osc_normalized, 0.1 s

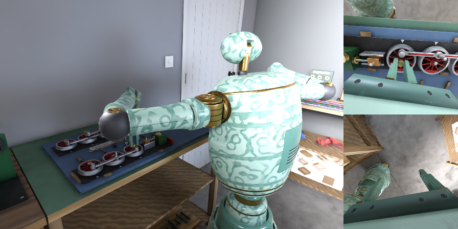R 169 -530 132, 2 -2 -100, -27 -96 1, 98. L 401 343 68, -1 -1 -100, 17 99 -1, 16. Base. Camera -324 817 508, 67 -66 -33, -70 -72 1

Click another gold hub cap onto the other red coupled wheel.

[0.000, 0.000, 0.000, 0.000, 0.000, 0.000, -0.77, 0.008, 0.005, -0.003, -0.004, -0.007, 0.000, 1.00, 0.000, 0.000, 0.000]
